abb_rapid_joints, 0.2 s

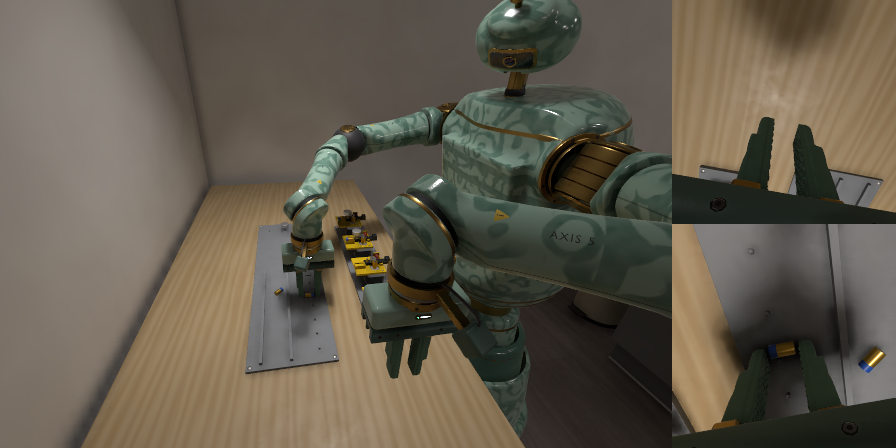R joints 93 -2 -103 65 -117 91 -51, 524 42 16, 0 0 -100, 100 1 0, 27. L joints 123 73 -113 115 129 -104 -16, 429 365 147, 0 -1 -100, 100 0 0, 18. Torso joints 282. Base. Camera 567 620 495, -16 -87 -47, -99 17 1
T_ROB_R: MoveAbsJ [93.4,-1.7,-102.8,64.7,-117.1,90.6,-50.6], vmax, fine, tool0;
T_ROB_R: g_MoveTo 26.6;
T_ROB_L: MoveAbsJ [122.9,73.1,-113.0,115.4,128.6,-104.3,-16.4], vmax, fine, tool0;
T_ROB_L: g_MoveTo 18.3;
Set_torso [282.2];
Set_base [0.0,0.0,0.0];

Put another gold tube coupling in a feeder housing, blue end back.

T_ROB_R: MoveAbsJ [93.5,-1.5,-102.7,65.2,-117.3,90.3,-50.1], vmax, fine, tool0;
T_ROB_R: g_MoveTo 8.9;
Set_base [-0.1,0.0,0.0];
